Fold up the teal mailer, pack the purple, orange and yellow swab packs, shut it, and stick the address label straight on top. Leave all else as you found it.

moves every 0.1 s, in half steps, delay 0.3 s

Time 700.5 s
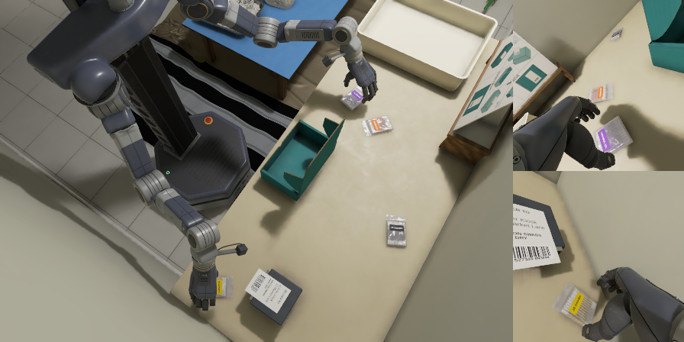C568 R445781267486599500499500400076t515501624i521592626m504592625r487593622l473592608e399761343 L569784435500600500435500576074t515498625i521409625m504409625r488410622l473409608e491762489

R500500503 L500524503t500495500i500503500
L500516503t500501500i500499500
hold
Li500499500
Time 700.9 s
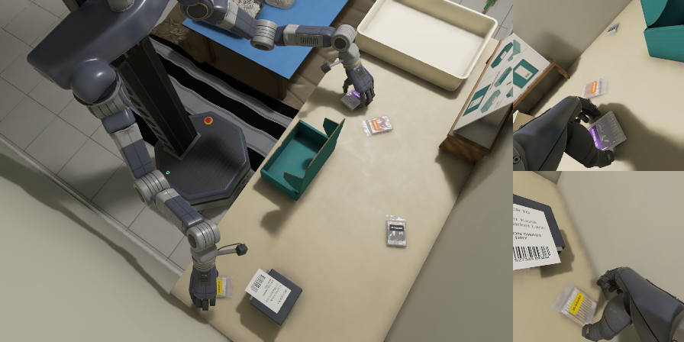C568 R445781267486599500499500400076t515501624i521592626m504592625r487593622l473592608e399761343 L569792435500600500435500576067t515494625i521412625m504411625r488411622l473409609e488764489

Lt500497500i500505500m500504500r500504500l500504500
Lt500490500i500512500m500512500r500511500l500511500
Lt500490500
Lt500497500i500505500m500505500r500505500l499505500
Li500501500m500499500l499503500
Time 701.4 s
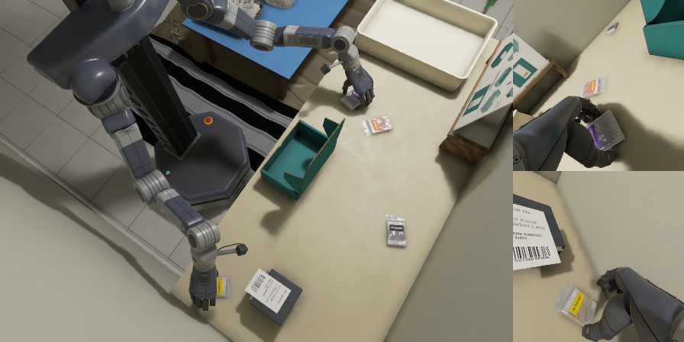C568 R445781267486599500499500400076t515501624i521592626m504592625r487593622l473592608e399761343 L569793435500600500435500576067t515494625i521413625m504412625r488412622l473411609e488765489

Lt500492499i500503500m500500499
Lt500486498i500506499m500502499r500501500
Lt500485498i500507499m500503499
Lt500485498i500509499m500506500l500502500
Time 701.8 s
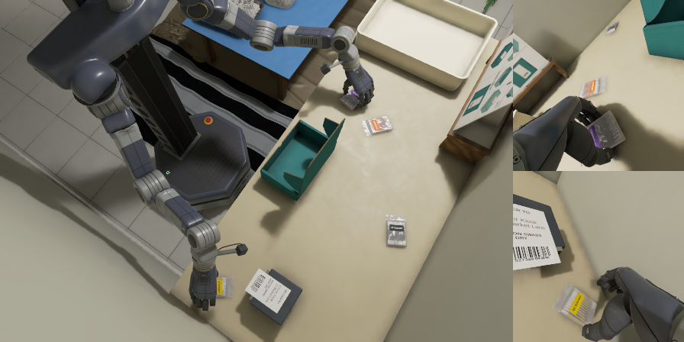C568 R445781267486599500499500400076t515501624i521592626m504592625r487593622l473592608e399761343 L569793435500600500435500576055t515490625i521420625m504420625r488420622l472421609e488765489

Li500510499r500502499l500503500
hold
hold
L500492503
L500476503
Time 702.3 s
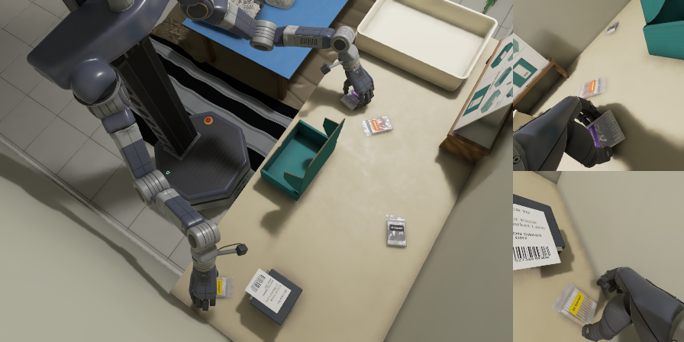C568 R445781267486599500499500400076t515501624i521592626m504592625r487593622l473592608e399761343 L569793435500600500435500576052t515488624i521421625m504420625r488420622l472424609e488765489

L501446502
L496424498497498500500e523476502
L469422481484494500500e501498502
L439438462472490500500
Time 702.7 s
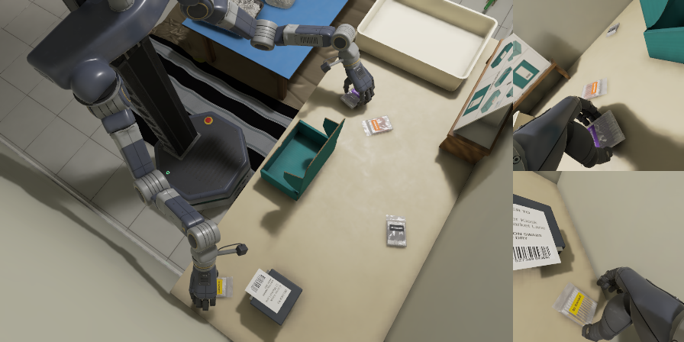C568 R445781267486599500499500400076t515501624i521592626m504592625r487593622l473592608e399761343 L569789435500600500435500576052t515488624i521421625m504420625r488420621l472425609e488764489

L416460450465488498500
L407472446467488494500
L403482444474486490500
L401486444483484488500
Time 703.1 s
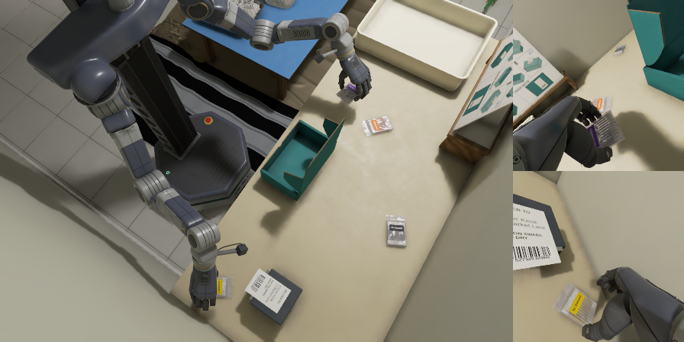C568 R445781267486599500499500400076t515501624i521592626m504592625r487593622l473592608e399761343 L560774428502599486431511572052t515488624i521421625m504420625r488420621l472425609e487765490

L401486441491482486500
L404486439500482487500
L409488432509484492500
L417490423517486496500
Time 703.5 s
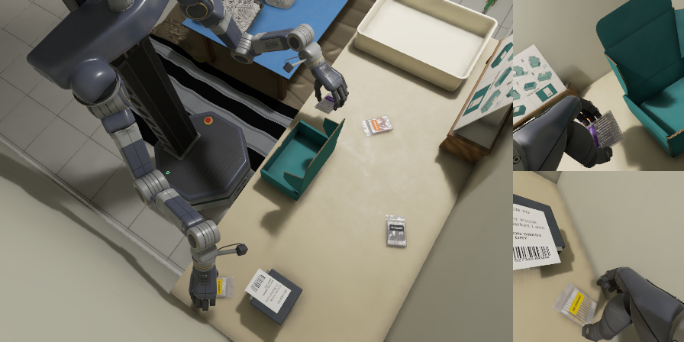C568 R445781267486599500499500400076t515501624i521592626m504592625r487593622l473592608e399761343 L539769415512595471425528560052t515488624i521421625m504420625r488420621l472425609e469777486

L429492413524490504500e582464436
L444496406527496511500
L466504398525502518500
L481514397520506525500
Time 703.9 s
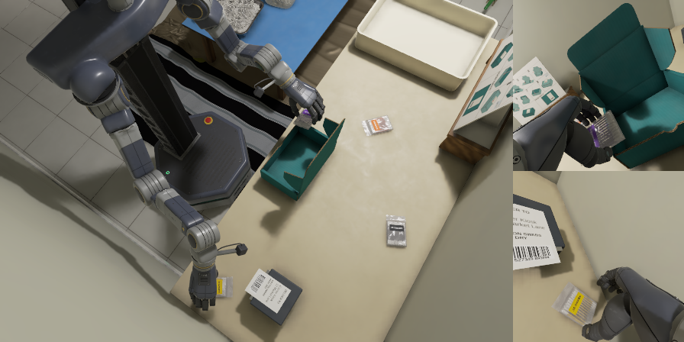C568 R445781267486599500499500400076t515501624i521592626m504592625r487593622l473592608e399761343 L520766399520596481420528554052t515488624i521421625m504421625r488420621l472425609e464779479

L493532415513508523500
L503554441507506518500
L507576471
L505586493500502503500
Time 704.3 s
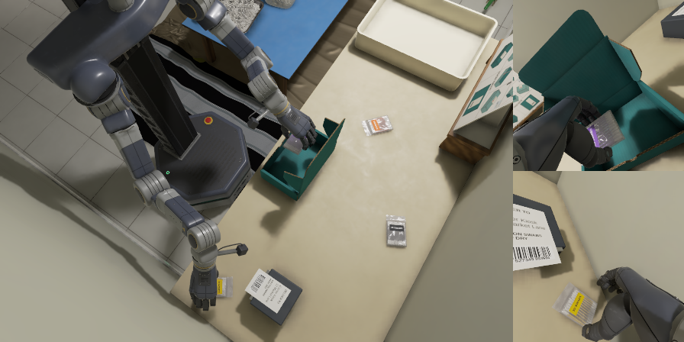C568 R445781267486599500499500400076t515501624i521592626m504592625r487593622l473592608e399761343 L513768377506600498419506558052t515488624i521421625m504421625r488420621l472425609e481767461

L503578503
L501560504
L501542504
L501530504
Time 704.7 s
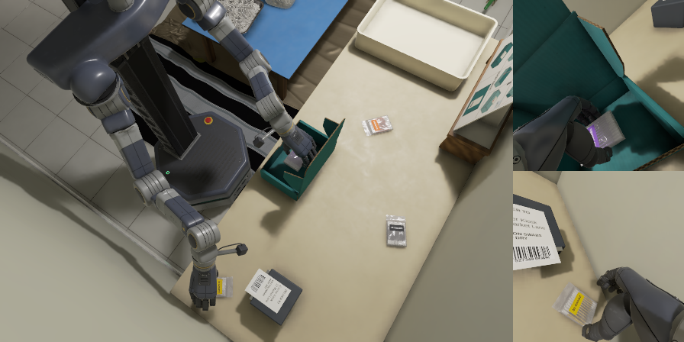C568 R445781267486599500499500400076t515501624i521592626m504592625r487593622l473592608e399761343 L513784371500600501420499560052t515488624i521421625m504421625r488420621l472425609e480767458

hold
Lt500489499i500507499m500504499r500501500
L500502503t500496500i500502500m500501500
Lt500501500i500499500m500499500r500499500l500499500
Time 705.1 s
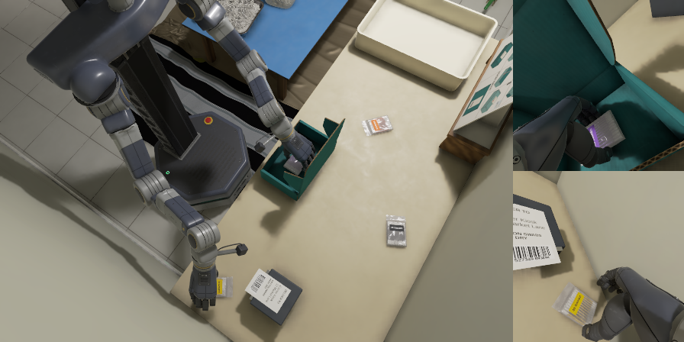C568 R445781267486599500499500400076t515501624i521592626m504592625r487593622l473592608e399761343 L513792371500600501420500560052t515488624i521421625m504421625r488420621l472425609e476770460

Lt500502500i500498500m500498500r500498500l500497500
Lt500503500i500497500m500496500r500496500l500496500
Lt500504500i500496500m500495500r500495500l500495500
Li500495500m500495500r500495500l500488500
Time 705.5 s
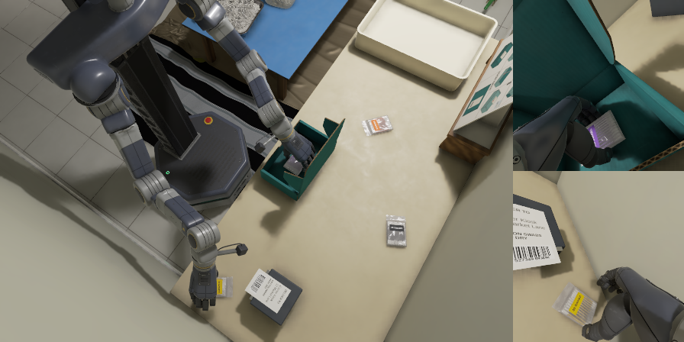C568 R445781267486599500499500400076t515501624i521592626m504592625r487593622l473592608e399761343 L514792371500600500420500560055t515490624i521420625m504420625r488420621l472425609e476770460

Lt500501500l500490500
hold
hold
hold
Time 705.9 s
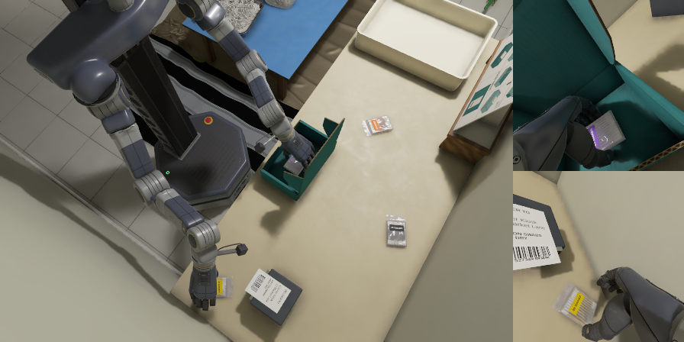C568 R445781267486599500499500400076t515501624i521592626m504592625r487593622l473592608e399761343 L514792371500600500420500560064t515493624i521415625m504414625r487414621l472414609e476770460

hold
hold
hold
L499500506
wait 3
L500488503
L500468503e519482482
L498434504e529470472
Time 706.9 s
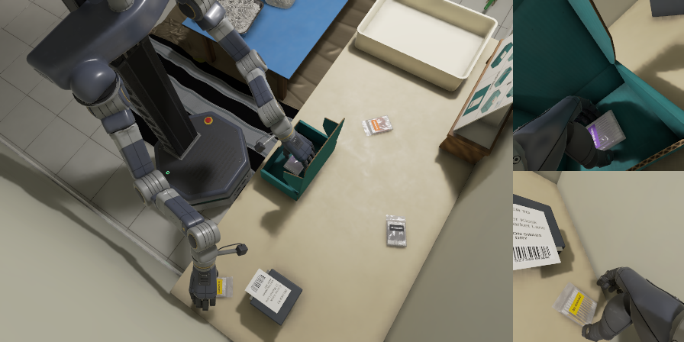C568 R445781267486599500499500400076t515501624i521592626m504592625r487593622l473592608e399761343 L514792371500600500420500560064t515493624i521414625m504413625r487413621l472411609e476771461

L495408509t500503500i500496500m500496500r500496500l500497499e532464466
L486404524496502498500t500506500i500494500m500494500r500494500l500495498
L483420545491504495500
L482452576482504494500
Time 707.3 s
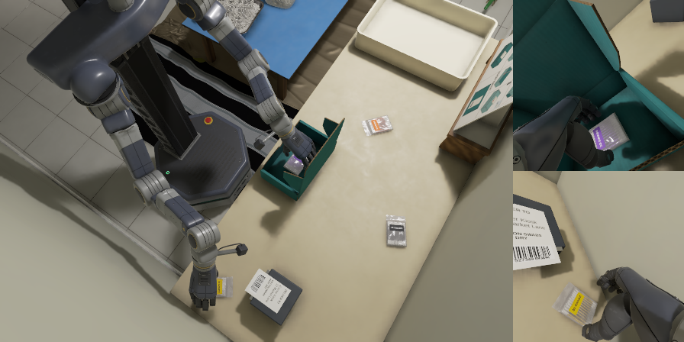C568 R445781267486599500499500400076t515501624i521592626m504592625r487593622l473592608e399761343 L513784371500600500420500560064t515493624i521414625m504413625r487413621l472411609e479768459

L488478603475506492500l500499500
L511494615474510493500
L538502611473512496500
L566506594477514498500
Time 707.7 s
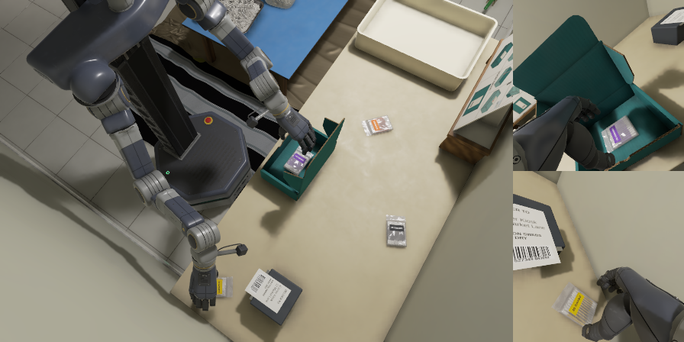C568 R445781267486599500499500400076t515501624i521592626m504592625r487593622l473592608e399761343 L510767380504600493421508561076t515498624i521408625m504408625r487408621l472406607e480769463

L586506574486518499500
L601504552497520500500e549480519
L609504535506520498500e578464514
L611506523512520496500
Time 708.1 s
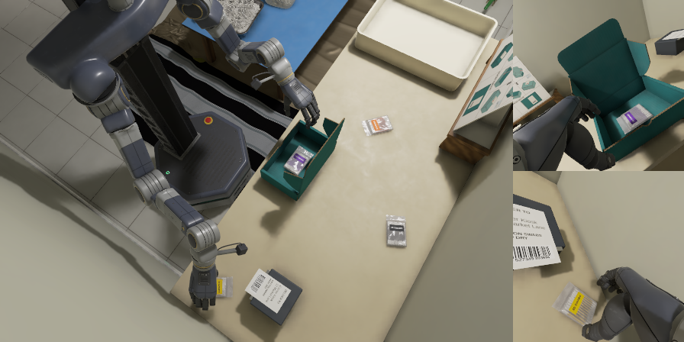C568 R445780267486599500499500400076t515501624i521592626m504592625r487593622l473592608e399761343 L517766402507596473428523565076t515499624i521408625m504408625r487407621l472406607e465779480

L613508512515520493500
L612510502518518490500
L611512494521516488500
L611516490524514485500
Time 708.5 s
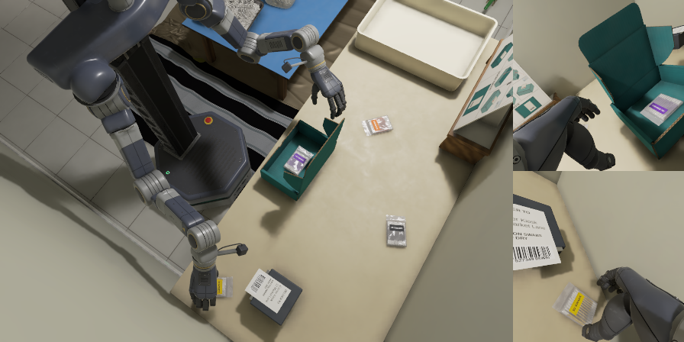C568 R445781267486599500499500400076t515501624i521592626m504592625r487593622l473592608e399761343 L540767410504597475439522576076t515499624i521408625m504408625r487407621l472406607e478772483

L608524490525510483500
L602534486523508481500
L597544486522508480500
L576546489519506479500
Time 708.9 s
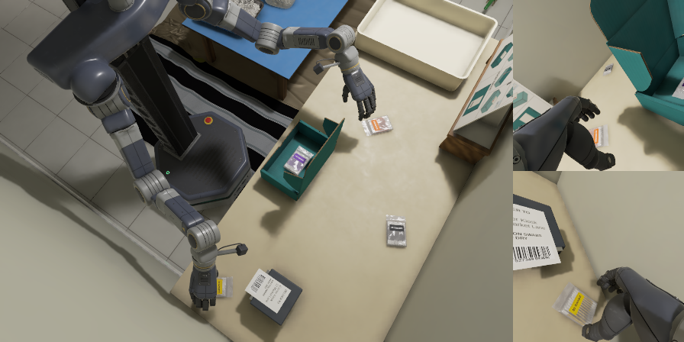C568 R445781267486599500499500400076t515501624i521592626m504592625r487593622l473592608e399761343 L565769410509599489451513586076t515499624i521408625m504408625r487407621l472406607e495758480

L552542494515504483500
L526526497
hold
L498504501500500497500
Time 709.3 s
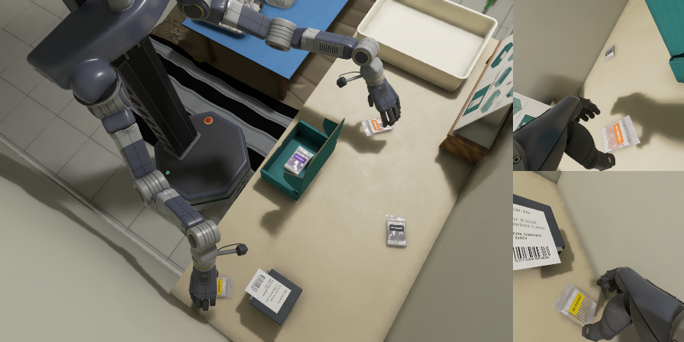C568 R445781267486599500499500400076t515501624i521592626m504592625r487593622l473592608e399761343 L586777407521598504457505590076t515499624i521408625m504408625r487407621l472406607e504745471

hold
hold
hold
hold
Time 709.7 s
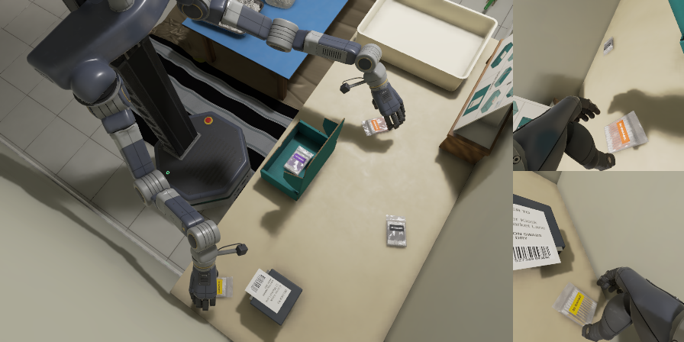C568 R445781267486599500499500400076t515501624i521592626m504592625r487593622l473592608e399761343 L590780407525597507458504591076t515499624i521408625m504408625r487407621l472406607e504743469

hold
L501502502
hold
L500502500
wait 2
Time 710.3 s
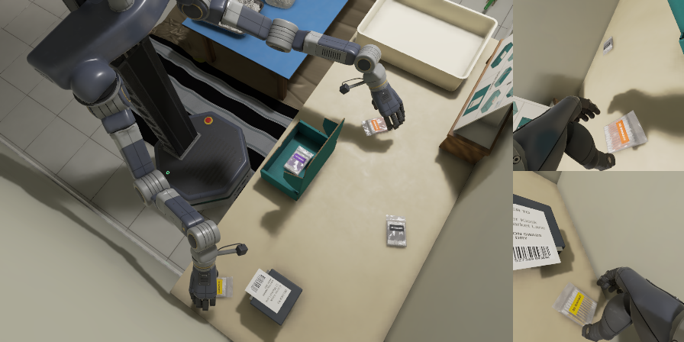C568 R445781267486599500499500400076t515501624i521592626m504592625r487593622l473592608e399761343 L590780407525596508458504591076t515499624i521408625m504408625r487407621l472406607e504743469

R499528506t500504500i500497500m500496500r500496500l500499500 L497530503t500498500i500501500r500504500l500504501
R499552508 L497554503t500493501i500504501m500502500
R499550508i500497500 L498552501t500498500i500501500m500501500
R501532504t500503500i500501500 L501534502t500494500i500504500m500502500
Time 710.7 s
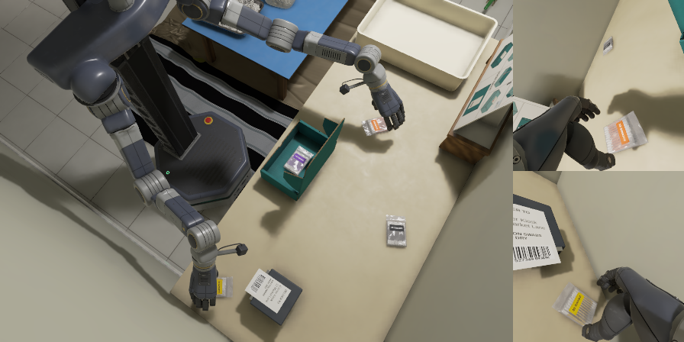C568 R445781267486599500499500400076t515501624i521592626m504592625r487593622l473592608e399761343 L590781406526596507458504591076t515499624i521408625m504408625r487407621l472406607e504743469

R500526503t501508500i500498500m500498500l499503499 L500528503t500500499i500501500m500503500
R498524504t500502500i500501500m500499500 L498526504t500496500i500502500m500502500
R498514504t500498500i500498500m500501500 L500516503t500502500i500499500m500502500
Rm500501500 Li500500499
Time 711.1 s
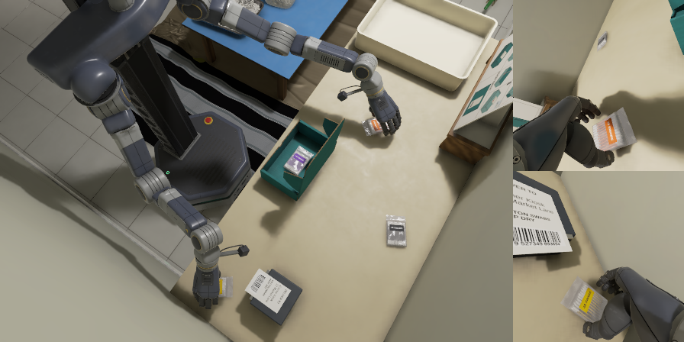C568 R445791267486599500499500400068t515506624i521590626m504588625r487589622l474587610e398765346 L589791406525596508458504591068t515494625i521412626m504409625r488411621l472410608e502746468

R500502503
Lt500502500
Ri500499499 Li500500501
Rt500504500i500497500m500496500r500496500l499499500 Lt500497500i500506501m500504500r500505500l500507501
Rt500511500i500489500m500489500r500489500l499492500 Lt500490500m500512500r500511500l500508501
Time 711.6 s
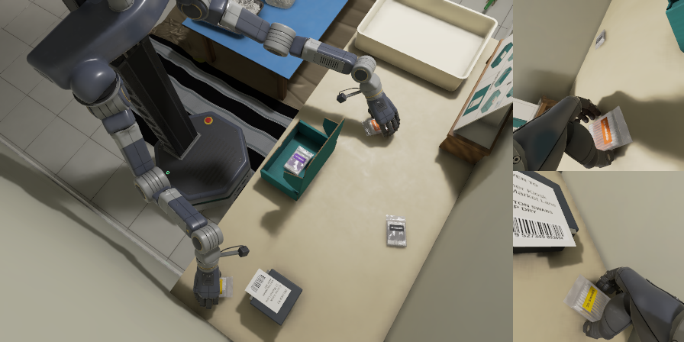C568 R445793268486599500499499400068t515506624i521589626m504588625r487589622l473588610e397765347 L589793406525596508458504591067t515494624i521412625m504412625r488411621l472410608e502746468

Rt500503500i500498500m500499500r500494500l499497499 Lt500499500i500499500m500500499r500505500l500504501
Rt500507500i500494500m500499500r500495500l500498499 Lt501493500i500501500m500500499r500504500l500503500
Rt501511499i500495500m500498499l500500499 Lt501489499i500505499m500501499
Rt501515498i500492499m500495499r500497500l500498500 Lt501484499i500509500m500504500
Rt500513498i500491499m500495499l500497500 Li500506500m500504500r500502500l500501500
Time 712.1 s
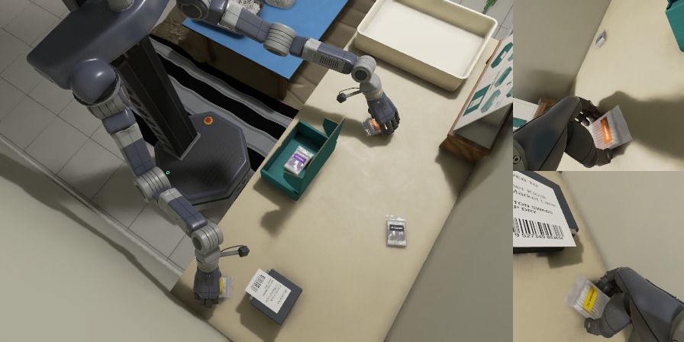C568 R445793268486599500499499400057t515511625i521584625m504583626r487581622l473582610e397765347 L589793406525596508458504591060t515491624i521415626m504416625r488419621l472416609e502746468

Rt500513498i500490499m500494499r500497499l500497500 Lt501486499i499507500m500507500r500503500l500503500
Li499508499m500508499r500504500
Lt501486498
Li500508499l500501500
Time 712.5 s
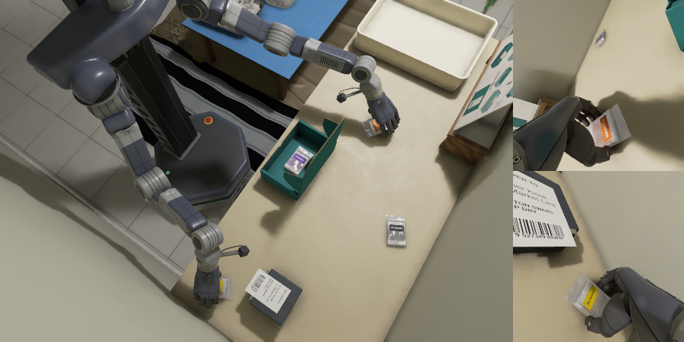C568 R445793268486599500499500400053t516515624i521583625m504582625r487581622l473579609e397765347 L589793406525596508458504591054t515486624i521419626m504416625r488421621l472419609e502746468

Lt501485498
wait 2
R500488503 L500494503
R500472503 L500478503
R500442503 L501446502
R499420506500496500500 L494420502498500501500e513478507
R502416519500482497500t499514498 L461422506494494512500
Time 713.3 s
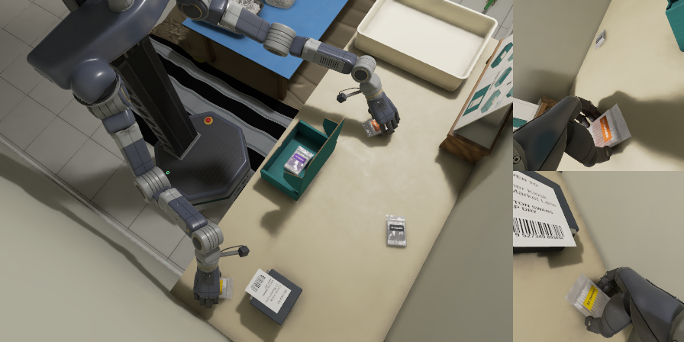C568 R445793268486599500499500400052t516515624i521582625m504582625r487580621l473578609e397765347 L589792406525596508458504591053t515486624i521419625m503417625r488424621l472422609e502746468

R505428535499470496500 L424438511489488524500
R507446553498464494500e476510502 L402460515486488527500
R513460570499460493500 L396472520485488523500
R517472584499460493500 L391482521484488515500
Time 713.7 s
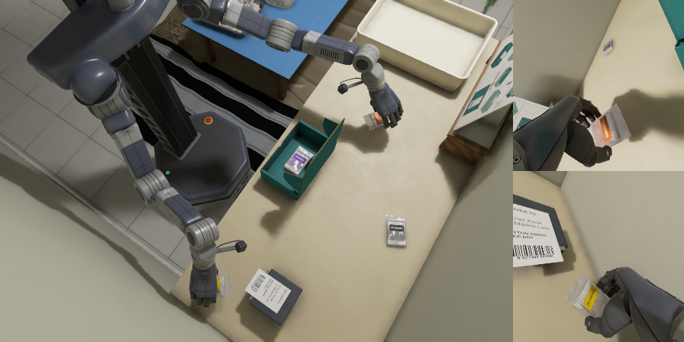C568 R445778269487599499505500400052t516514624i521582625m504582625r487580621l473578609e398762344 L586778406522597506456504590053t515486624i521419625m503417625r488424621l472422609e503745472

R519478590499462493500 L388484521484486508500
R520484594501462494500 L387486520484484503500
R520486597499460496500 L386486512487482497500
R520484597498460494500 L385486498492480491500
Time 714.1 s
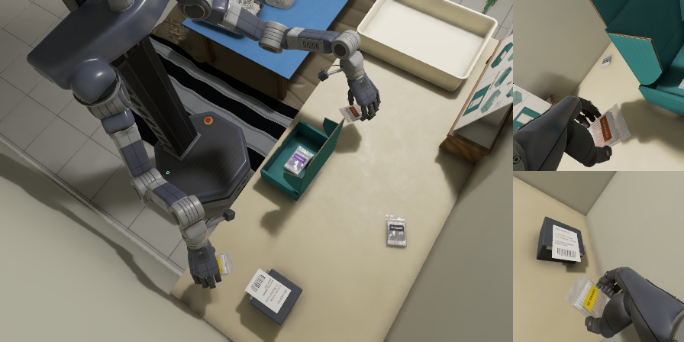C568 R448768283493600495533497406052t515514624i521582625m504582625r487580621l473578609e394766347 L563771409507600497448507585053t515486624i521419625m503417625r488424621l472422609e495758479

R520482594499462493500 L386486484497478487500
R519480590501462494500 L393488460506478485500
R519478587501460494500 L406490438511478486500e507496451
R521476586501460494500 L422496417518480490500e543470426
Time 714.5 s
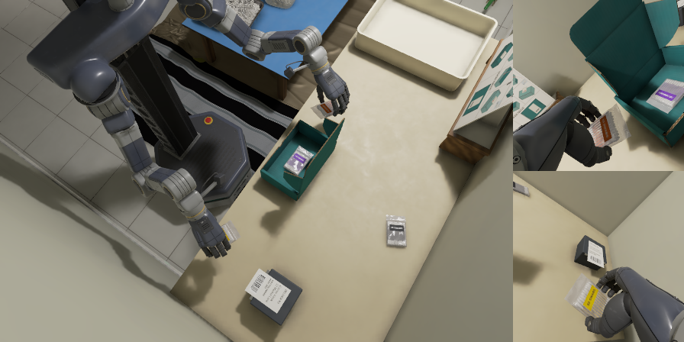C568 R452764303500600492559494419052t515514624i521582625m504582625r487580621l473578609e392771354 L539767411512599488437516576053t515486624i521419625m503417625r488424621l472422609e479772483

R520476585499462493500 L440502404523482497500
R518474583499462493500e494500499 L461508395524486504500
R516474577501464494500 L475518394523490507500
R510480551500476497500 L491534407520492509500t499485498m501507499
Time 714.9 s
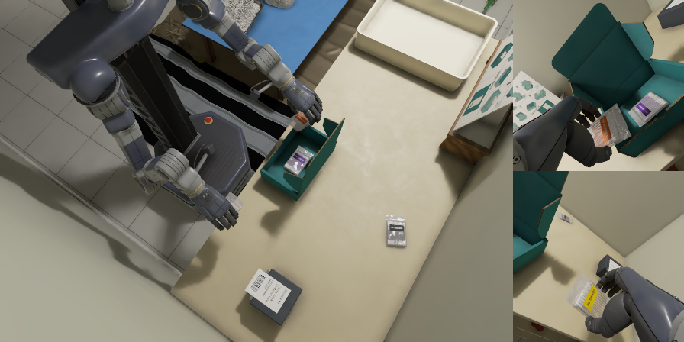C568 R457759322507599492580490440052t515514624i521582625m504582625r487580621l473578609e392773357 L518764398523597499427518566053t515486624i521419625m503417625r488424621l472422609e477773474

R506492526502488499500 L502552429513494510500
R502498512502496499500 L505574462
L505584491
L503572503
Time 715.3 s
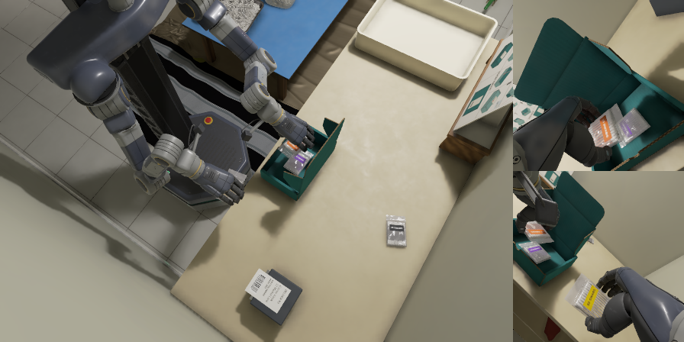C568 R460754336512599494591486461052t515514624i521582625m504582625r487580621l473578609e394773356 L512768376518597518421503561053t515486624i521419625m504417625r488424621l472422609e485761452

L502550506500500500500
L503534503
L500524503t501486498
R501500502
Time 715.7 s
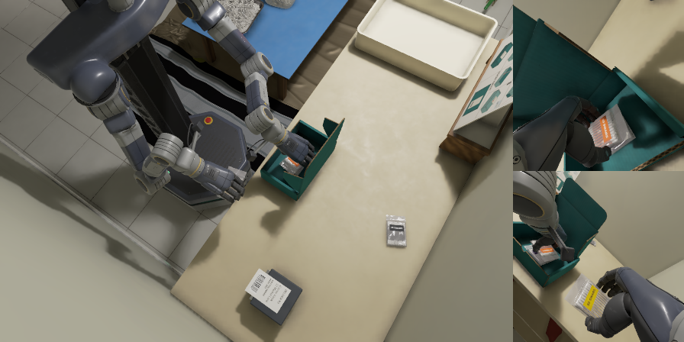C568 R460754338513599495592486463052t515514624i521582625m504582625r487580621l473578609e394773356 L513783371515597521420500560053t514486624i521419625m504417625r488424621l472422609e481763452

L498504504t501489499i500505500m500505500
Lt500496500i500502500m500502500
Lt500501500i500499500m500499500r500499500l500499500
Lt500502500i500498500m500498500r500497500l500497500
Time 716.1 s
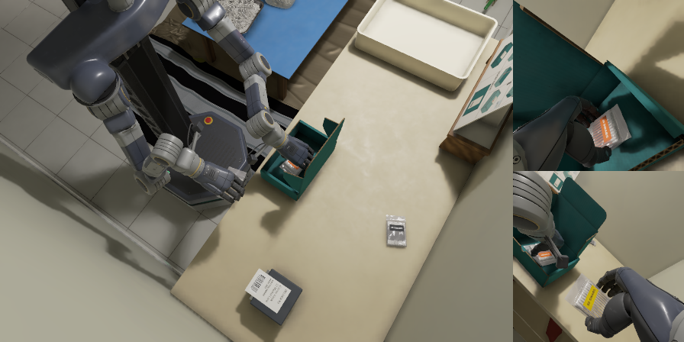C568 R460754337513599495592486463052t515514624i521582625m504582625r487580621l473578609e394773356 L513788371516596521420500560053t514486624i521420625m504417625r488424621l472422609e480765453

Lt500503500i500497500m500497500r500496500l500496500
L501502504t500504500i500496500m500496500r500495500l500495500
Lt500505500i500496500m500496500r500489500l501494500
Lt501504500m500499500r500488500
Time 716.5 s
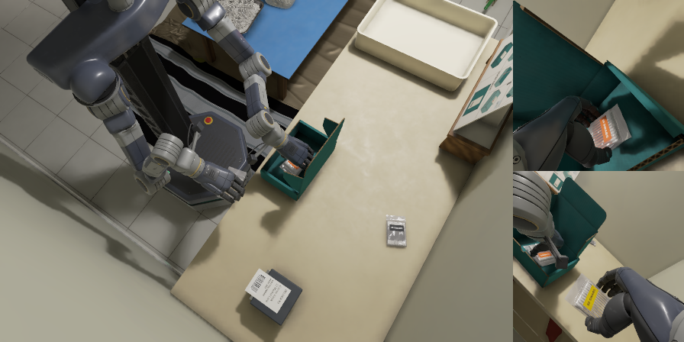C568 R461754337513599495592486463052t515514624i521582625m504582625r487580621l473578609e394773356 L513788371516596521420500560057t514488624i521417626m504415625r487423621l472420609e480765453

Lt501502500m500501500r500493500
Lr500499500l500499500
Lr500502500l499499500
Ll499498500
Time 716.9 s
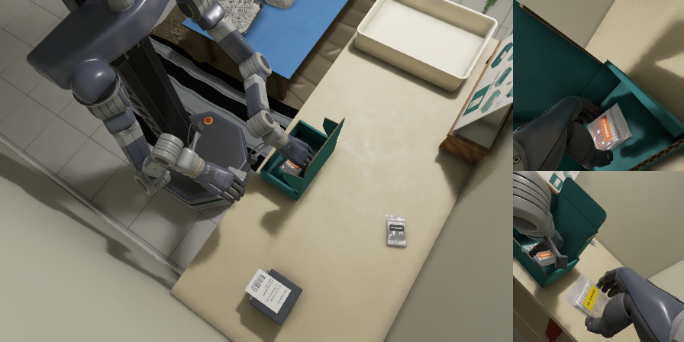C568 R461754337513599495592486463052t515514624i521582625m504582625r487580621l473578609e394773356 L514789371515596521420500560066t514493624i521413626m504412625r487411621l473413609e480765453

hold
Ll500499500
hold
hold
hold
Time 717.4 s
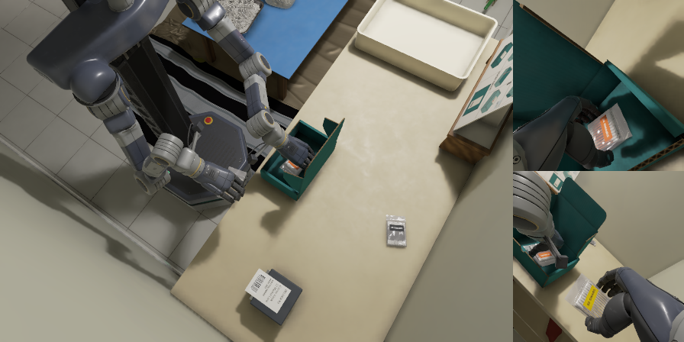C568 R461754337513599495592486463052t515514624i521582625m504582625r487580621l473578609e394773356 L514789371515596521420500560066t515494624i521413626m504413625r487412621l472410609e480765453

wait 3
L498486504
L498468504e513480481
L497434505
L494410512497500500500t500504500i500495500m500496500r500496500l500496499
L489414537493502498500t500505500m500495500r500495500l500495498
R505502509 L488434571487502497500i500496500
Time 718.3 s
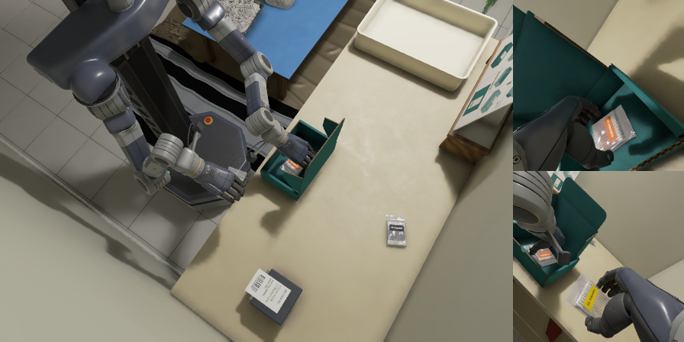C568 R461754337513599495592486463052t515514624i521582625m504582625r487580621l473578609e394773356 L513784371515597521420500560066t515494624i521413626m504413625r487412621l472410609e481764452

R538510534496502501500 L495456599482502497500
R575518560493506503500 L507470613479502496500
R590522576487510506500 L523478618476506499500e474540583
R588524580481512505500 L536478615477510503500
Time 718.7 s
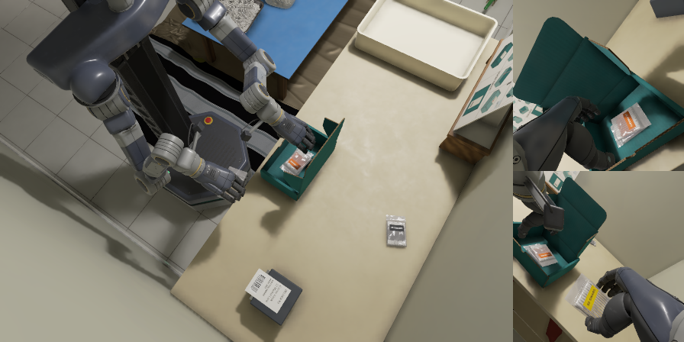C568 R462754338513599495592486462052t515514624i521582625m504582625r487580621l473578609e394773356 L511766381518597513421506561075t515498624i521408626m504408625r487407621l473408608e484762454

R584526581481518505500 L547476609481518508500
R583526580482522507500 L553476604489524512500
R589526575492522509500 L556478601498524510500
R595524567503520510500 L555482600501522507500
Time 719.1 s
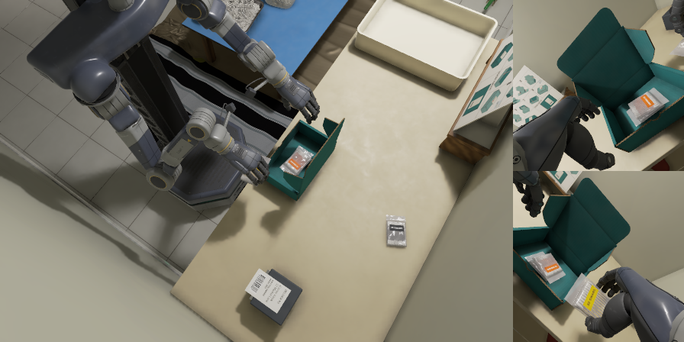C568 R480759353508598483589485457052t515514624i521582625m504582625r487580621l473578609e404771359 L517760404518598495425517563075t515498624i521408626m504408625r487407621l473408608e477772474

R598526554512514511500e570456520 L547484593499518506500
R595532544516508510500e556458519 L537486578500512503500
R575550526515504506500 L521492545
R550566514511502504500 L505498516500502500500
